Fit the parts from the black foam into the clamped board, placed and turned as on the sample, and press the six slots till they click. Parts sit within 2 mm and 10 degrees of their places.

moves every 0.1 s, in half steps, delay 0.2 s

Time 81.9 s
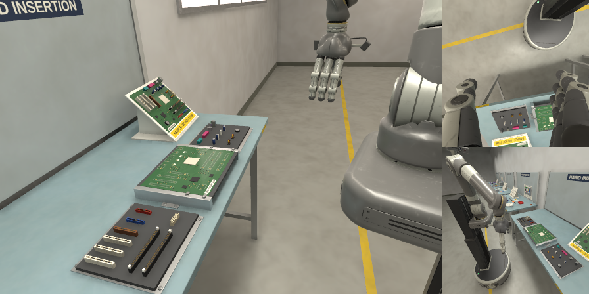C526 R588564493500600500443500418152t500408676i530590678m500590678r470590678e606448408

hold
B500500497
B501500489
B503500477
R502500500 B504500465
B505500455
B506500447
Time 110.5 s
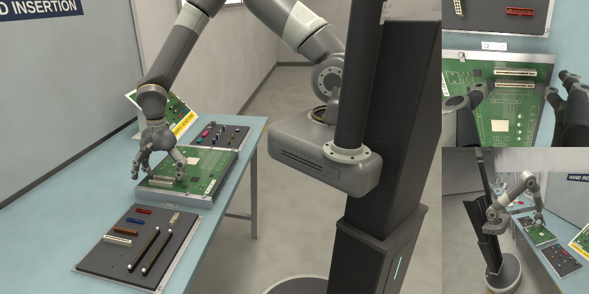C526 R444620459498600500405498531082t500445676i530594676m500551678r470594676e510477471

R470486420t500509500i500494504m500485498r500494504
R465490401t500498499i500505496m500512500r500505495
R463496391500500498500t500499499e459516453
R461500388t500500499i500510492m500516501r500509493
R461504388t500501500m500507500
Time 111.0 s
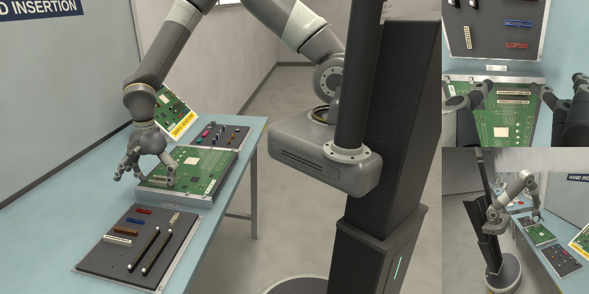C526 R438615441498600500405498531075t500442677i530615665m500540677r470614665e505475462

R461506388498500500500r500501499
R461510388r500501499
R464516399500500500500
R470522412
R478524436
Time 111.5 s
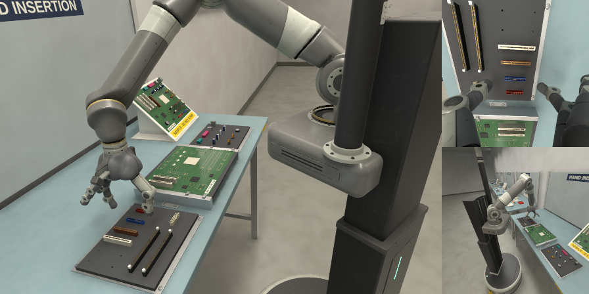C526 R427617410500600500405500532093t500440676i530624657m500556678r470623657e493483447

R489524468
R497518491
R500508498
R500500500
hold
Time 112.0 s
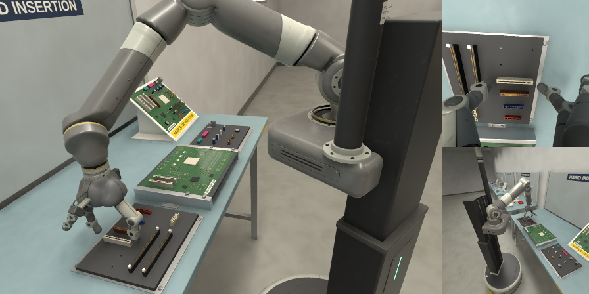C526 R422623395500600500405500531093t500440676i530625657m500556678r470624657e486491437

hold
hold
hold
hold
R500506500500500498500
R500512500
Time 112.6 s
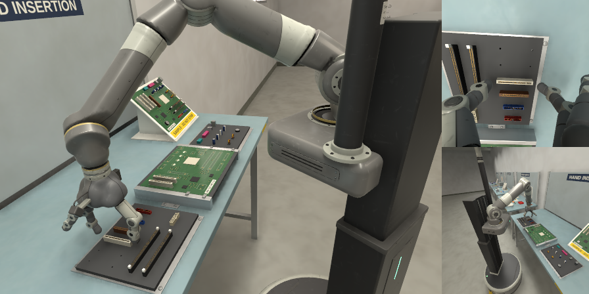C526 R422623395499600500405500531093t500440676i530625657m500556678r470624657e486491437

R500514500
R502514502
R502510500
R500506500
hold
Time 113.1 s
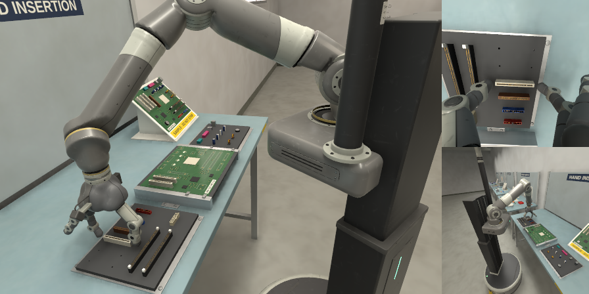C526 R422626396501600500405500532093t500440676i530625657m500556678r470624657e485493436

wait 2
Rt500505500m500495500
hold
Rm500495500
Rm500495500
Rt500504500m500495500
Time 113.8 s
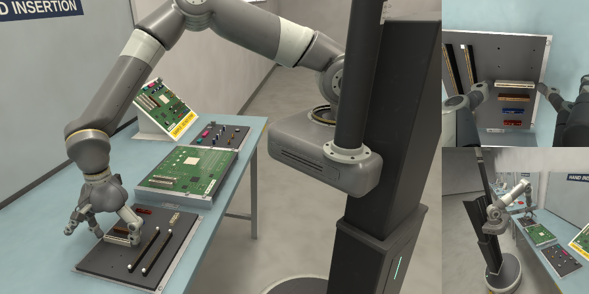C526 R422627395500600500405500531087t500443676i530625657m500553678r470624657e485493436

Rt500504500m500495500
Rt500502500r500500501
Rt500506499i500495505m500489499r500497503
Rt500511499i500493506m500482498r500493506
Rt500512499i500493506m500481498r500493506
R500498500t500514499i500492506m500480497r500492506
